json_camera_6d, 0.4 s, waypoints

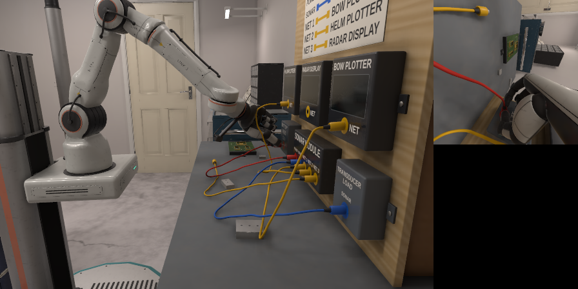R 224 1 991, 84 54 6, 0 -12 99, 0, tips 24 51 154, 29 81 158, 9 64 89, -14 60 80, -31 59 72. Base. Camera 1175, -1 -97 -23
{"arm": {"position": [0.224, 0.001, 0.991], "rotation": [-0.548, 0.830, 0.103, 0.004, -0.120, 0.993], "gripper": 0.000, "thumb": [0.024, 0.051, 0.154], "index": [0.029, 0.081, 0.158], "middle": [0.009, 0.064, 0.089], "ring": [-0.014, 0.060, 0.080], "little": [-0.031, 0.059, 0.072]}, "base": [0.000, 0.000, 0.000]}

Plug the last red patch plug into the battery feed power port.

{"arm": {"position": [0.227, 0.002, 0.991], "rotation": [-0.551, 0.828, 0.103, 0.004, -0.121, 0.993], "gripper": 0.000, "thumb": [0.027, 0.071, 0.144], "index": [0.029, 0.061, 0.145], "middle": [0.009, 0.064, 0.089], "ring": [-0.014, 0.060, 0.080], "little": [-0.030, 0.059, 0.072]}, "base": [0.000, 0.000, 0.000]}
